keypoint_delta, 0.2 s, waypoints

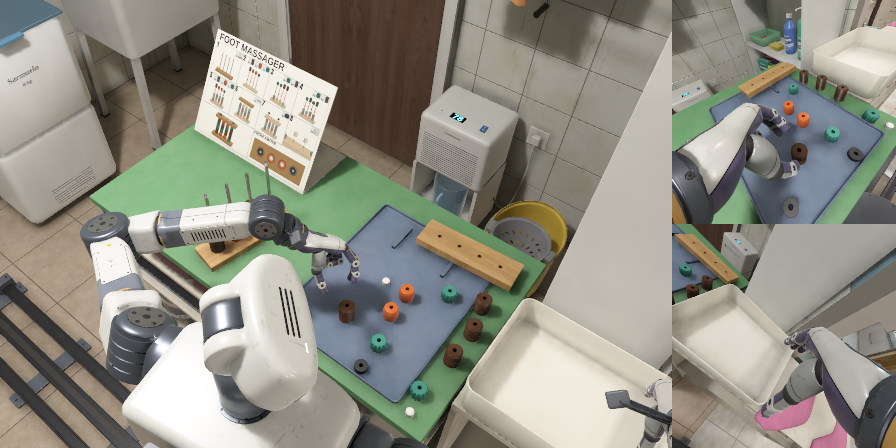R 485 914 371, 0 100 0, 48 0 88, 96, tips 15 -12 123, 21 106 124, 4 106 125, -13 107 122, -28 104 102. L 10 1073 749, 24 87 -43, -87 0 -50, 49, tips 15 -15 125, 23 -79 125, 6 -79 125, -10 -40 66, -21 -39 60. Base. Camera 1186, 0 76 65, 100 0 0

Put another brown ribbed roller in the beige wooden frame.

R500500500 L515530483496500498504500502t500500500r500500500l499500499 B500500500
